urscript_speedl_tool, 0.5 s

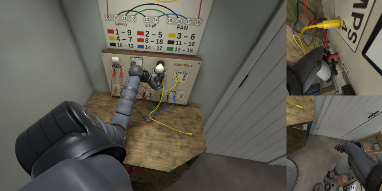R 361 568 -21, -7 99 -13, 68 14 72, 96, tips 15 -12 123, 21 106 124, 4 106 125, -13 107 122, -28 104 102. L 127 480 613, 90 6 42, 7 -100 0, 0, tips 15 -36 105, 18 -58 108, 6 -45 63, -10 -43 56, -22 -42 51. Base. Head 49 46. Camera 728, 0 71 70, 100 0 0

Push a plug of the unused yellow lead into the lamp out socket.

speedl(in_tool([0.000, 0.000, 0.000, 0.00, 0.00, 0.00]), a=5) # right
rq_move(0) # right
set_thumb([0.000, 0.000, 0.000]) # right
set_index([0.000, 0.000, 0.000]) # right
set_middle([0.000, 0.000, 0.000]) # right
set_ring([0.000, 0.000, 0.000]) # right
set_little([0.000, 0.000, 0.000]) # right
speedl(in_tool([-0.020, 0.001, -0.014, 0.00, 0.00, 0.00]), a=5) # left
rq_move(255) # left
set_thumb([-0.005, 0.034, 0.022]) # left
set_index([-0.008, -0.033, 0.023]) # left
set_middle([0.000, 0.002, 0.012]) # left
set_ring([0.001, 0.005, 0.009]) # left
set_little([0.000, 0.003, 0.007]) # left
set_base([0.000, 0.000, 0.000])
set_head([0.00, 0.00])
